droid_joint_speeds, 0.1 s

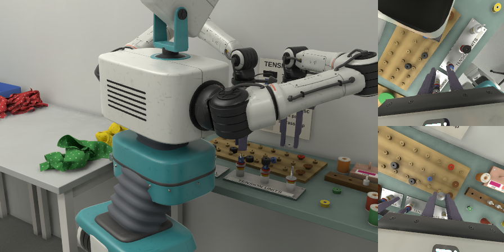R joints 107 33 -100 105 -77 86 -137, 432 -118 101, 1 1 -100, 45 -89 0, 28. L joints 120 8 -107 111 -65 69 -120, 321 -21 96, 0 -1 -100, -55 -84 0, 35. Torso joints 316. Base. Camera -616 -873 585, 62 72 -33, 76 -65 0

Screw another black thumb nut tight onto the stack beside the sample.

[0.09, 0.68, 0.08, 0.74, 0.00, 0.12, 0.09, 0.84, -0.29, 0.22, -0.18, -0.21, -0.26, 0.02, -0.99, 0.73, 0.008, 0.000, 0.000, 0.00]
